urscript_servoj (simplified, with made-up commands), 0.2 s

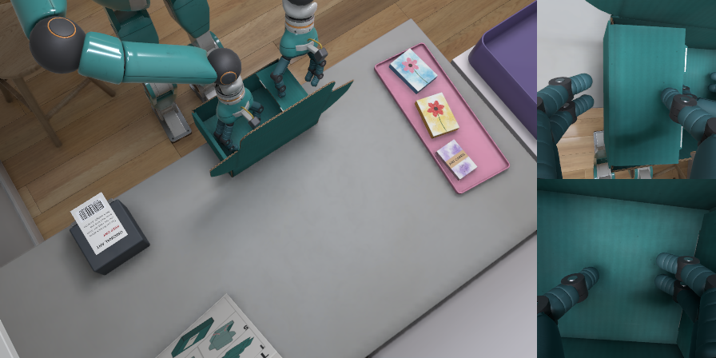R joints 100 34 -101 86 -99 59 -22, 530 -43 841, 25 0 -97, 16 -99 4, 55, tips 0 -36 145, 12 36 147, -12 36 146. L joints 71 52 -56 107 -117 75 -22, 525 111 918, 37 -22 -91, -3 -98 22, 66, tips 0 43 146, 12 -40 147, -12 -41 147. Torso joints 474. Base. Camera 933 -256 1948, -24 17 -96, 56 83 1
right: servoj([1.7446, 0.5931, -1.7588, 1.5009, -1.7312, 1.0375, -0.3784])
right: rq_move(145)
right: set_thumb([0.000, -0.036, 0.145])
right: set_index([0.012, 0.036, 0.147])
right: set_middle([-0.012, 0.036, 0.146])
left: servoj([1.2307, 0.9152, -0.9813, 1.8643, -2.0365, 1.3081, -0.3903])
left: rq_move(121)
left: set_thumb([0.000, 0.043, 0.146])
left: set_index([0.012, -0.040, 0.147])
left: set_middle([-0.012, -0.041, 0.147])
set_torso([0.474])
set_base([0.000, 0.000, 0.0000])

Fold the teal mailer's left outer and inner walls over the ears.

right: servoj([1.7285, 0.5802, -1.7725, 1.4842, -1.7486, 1.0241, -0.3750])
right: rq_move(108)
right: set_thumb([0.000, -0.048, 0.147])
right: set_index([0.012, 0.036, 0.146])
right: set_middle([-0.012, 0.046, 0.148])
left: servoj([1.2819, 0.8300, -1.0702, 1.8303, -2.1405, 1.4172, -0.3192])
left: rq_move(117)
left: set_thumb([0.000, 0.045, 0.146])
left: set_middle([-0.012, -0.041, 0.146])
set_torso([0.473])
